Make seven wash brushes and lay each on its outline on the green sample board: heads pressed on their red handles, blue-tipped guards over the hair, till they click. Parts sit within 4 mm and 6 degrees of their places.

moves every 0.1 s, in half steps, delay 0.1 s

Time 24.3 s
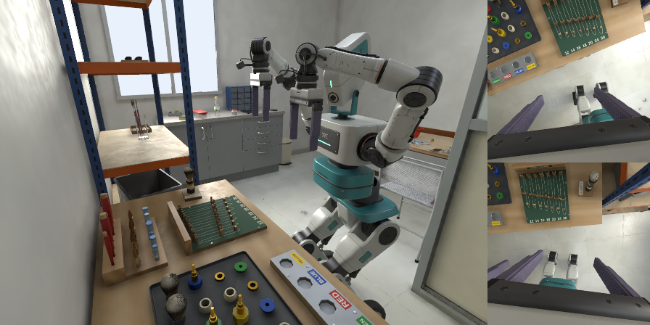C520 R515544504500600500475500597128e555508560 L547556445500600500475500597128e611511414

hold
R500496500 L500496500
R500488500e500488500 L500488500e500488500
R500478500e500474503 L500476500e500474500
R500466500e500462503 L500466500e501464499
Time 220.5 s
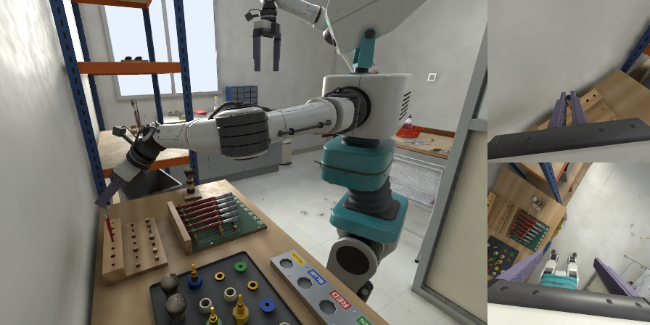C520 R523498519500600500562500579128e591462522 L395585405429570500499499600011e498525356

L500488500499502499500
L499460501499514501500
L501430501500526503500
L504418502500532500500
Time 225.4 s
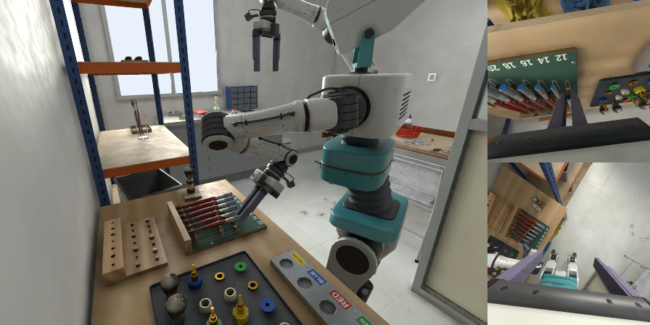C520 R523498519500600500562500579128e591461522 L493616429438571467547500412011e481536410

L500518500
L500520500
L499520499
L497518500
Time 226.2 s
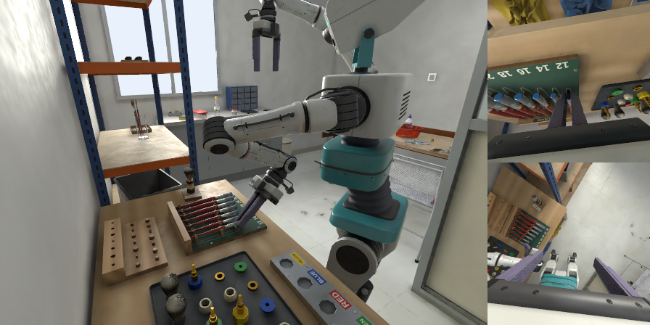C520 R523498519500600500562500579128e591461522 L493622429438571467547500412011e482539411

L499502499
hold
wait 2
L500500500500500500510
L500500500500500500506
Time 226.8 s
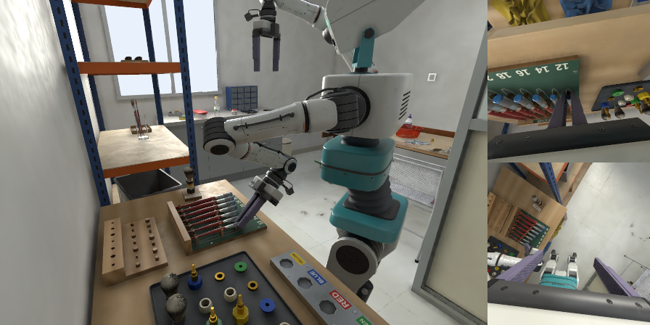C520 R523498519500600500562500579128e591461522 L492623429438571467547500412011e482539411

hold
hold
hold
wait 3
L497486500
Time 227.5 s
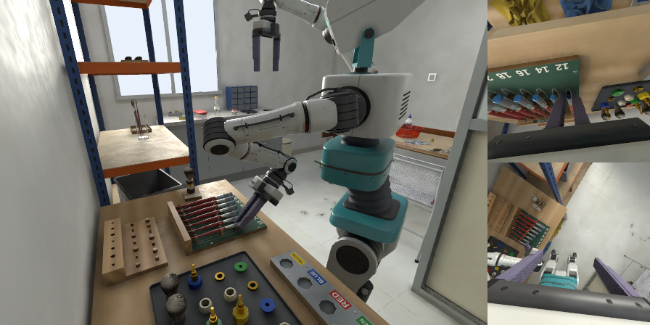C520 R523498519500600500562500579128e591461522 L492623429438571467547500412017e482540411

L493468498
L489446497
L480432496500498500533
L465426500
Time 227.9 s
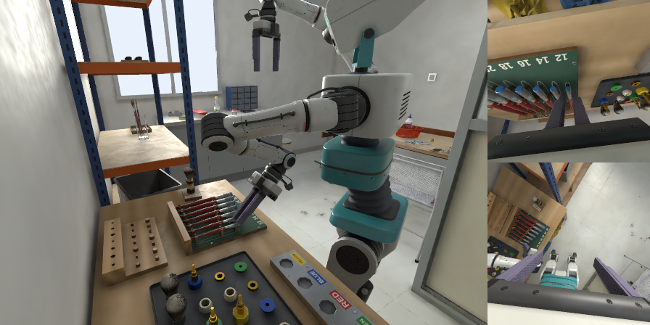C520 R523498519500600500562500579128e591461522 L491616429438571467546500411017e481535408

L449426506
L443434509
L444446510
L457460509
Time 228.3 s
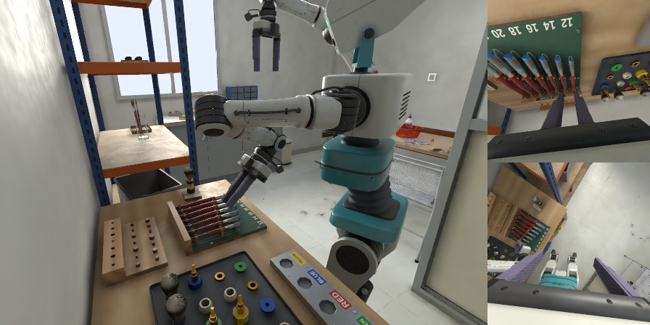C520 R523498519500600500562500579128e591461522 L481600429438571467547500412036e481523397

L473474506
L487486504
L496496501
hold
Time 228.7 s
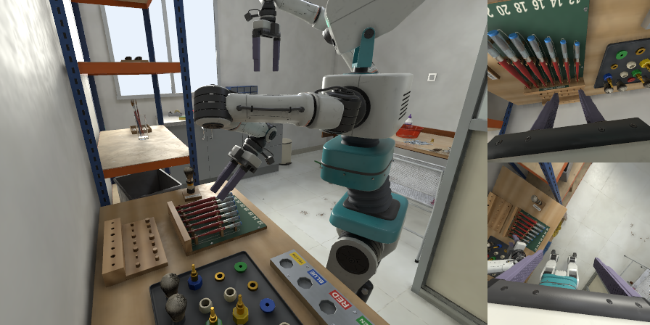C520 R523498519500600500562500579128e591461522 L475594431438571467547500412050e482518393

hold
hold
hold
hold
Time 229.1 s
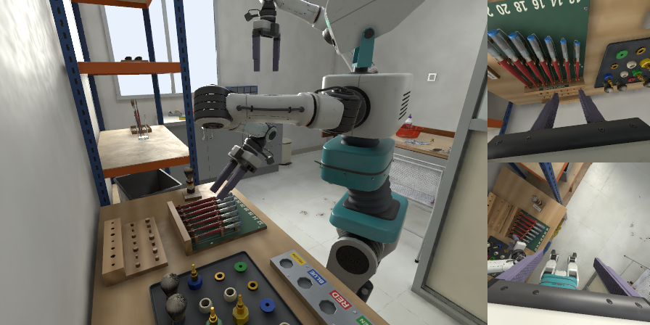C520 R523498519500600500562500579128e591461522 L474594431438571467547500412050e482518393

hold
hold
hold
hold
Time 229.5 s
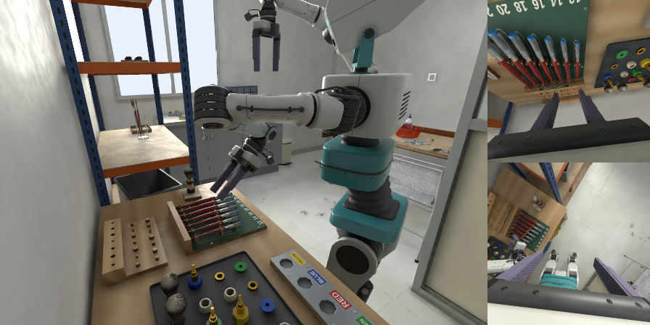C520 R523498519500600500562500579128e591461522 L474594431438571467547500412050e482518393

hold
hold
hold
hold
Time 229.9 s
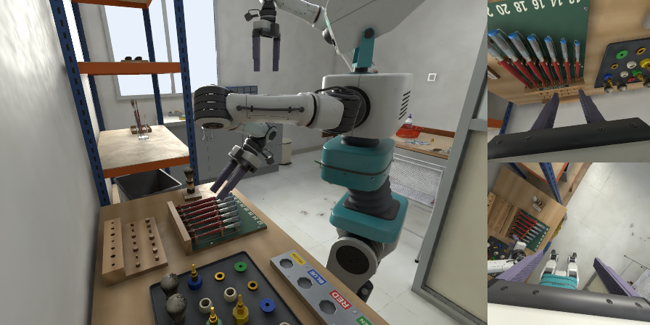C520 R523498519500600500562500579128e591461522 L474594431438571467547500412050e482518393

done
